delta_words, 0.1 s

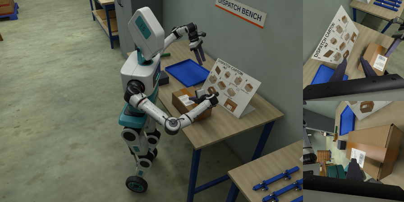R 242 1041 1277, -36 55 76, 23 84 -50, 0. L 340 871 1487, 37 91 -21, -49 0 -87, 54. Base. Camera 2074, -2 64 77, 100 3 0

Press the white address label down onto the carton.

R right 12 up 41 near 22 ccw 1 open 40 L right 0 B500500500
